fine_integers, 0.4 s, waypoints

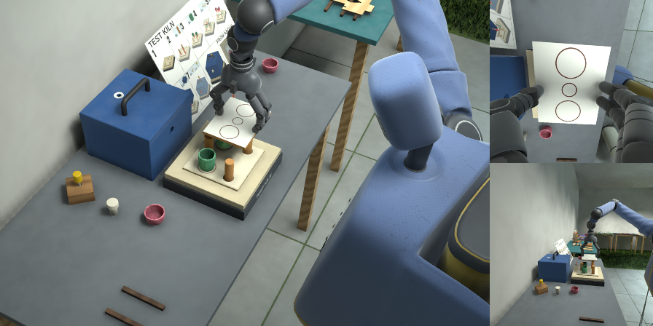R 603 -136 995, -1 -1 -100, -97 -25 1, 98, tips 0 -61 177, 15 59 178, -15 59 178. Base. Camera -203 842 2164, 42 -54 -73, -75 -66 5
60291,-13575,99507,24789,-19164,-1,9762,0,-6150,17664,1517,5864,17771,-1517,5860,17775,0,0,0

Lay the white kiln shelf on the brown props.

60094,-8277,98633,24948,-19122,-42,8271,0,-2924,17305,1517,3319,17559,-1517,3337,17567,3,0,1
